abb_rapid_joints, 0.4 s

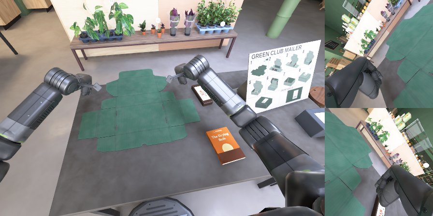R joints 50 26 -38 83 22 -70 17, 643 -212 102, 17 -17 -97, 97 21 13, 0, tips 21 44 80, 17 48 125, 7 43 74, -10 40 66, -22 39 60. L joints 56 35 -50 84 30 -64 24, 641 239 104, 17 18 -97, -97 20 -13, 0, tips 21 -44 80, 17 -48 125, 6 -44 74, -10 -40 67, -22 -39 60. Torso joints 289. Base. Head -10 48. Camera 92 -13 595, 62 -12 -77, -17 -98 1
T_ROB_R: MoveAbsJ [49.9,25.9,-38.0,83.1,22.0,-69.5,16.6], vmax, fine, tool0;
T_ROB_R: g_MoveTo 0.0;
T_ROB_R: Set_thumb [21.3,44.1,80.3];
T_ROB_R: Set_index [17.1,48.2,124.7];
T_ROB_R: Set_middle [6.6,43.1,74.2];
T_ROB_R: Set_ring [-9.8,40.3,66.2];
T_ROB_R: Set_little [-22.4,39.0,59.6];
T_ROB_L: MoveAbsJ [55.8,34.9,-50.1,83.7,29.9,-64.5,23.6], vmax, fine, tool0;
T_ROB_L: g_MoveTo 0.0;
T_ROB_L: Set_thumb [21.3,-44.3,80.2];
T_ROB_L: Set_index [17.3,-48.2,124.6];
T_ROB_L: Set_middle [6.0,-43.6,74.5];
T_ROB_L: Set_ring [-9.8,-40.2,66.6];
T_ROB_L: Set_little [-22.4,-39.0,59.6];
Set_torso [289.4];
Set_base [0.0,0.0,0.0];
Set_head [-10.0,48.0];

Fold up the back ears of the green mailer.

T_ROB_R: MoveAbsJ [45.8,23.7,-39.6,77.3,17.9,-61.3,17.9], vmax, fine, tool0;
T_ROB_R: Set_index [16.8,48.9,124.9];
T_ROB_R: Set_middle [6.6,43.1,74.1];
T_ROB_R: Set_ring [-9.8,40.3,66.1];
T_ROB_R: Set_little [-22.4,39.0,59.5];
T_ROB_L: MoveAbsJ [52.0,32.3,-52.9,78.1,25.2,-57.3,26.7], vmax, fine, tool0;
T_ROB_L: Set_thumb [21.4,-44.9,80.8];
T_ROB_L: Set_index [17.3,-47.9,124.9];
T_ROB_L: Set_middle [6.0,-43.5,74.7];
T_ROB_L: Set_ring [-9.6,-39.9,67.1];
T_ROB_L: Set_little [-22.4,-39.0,59.5];
Set_base [-0.1,0.0,0.0];
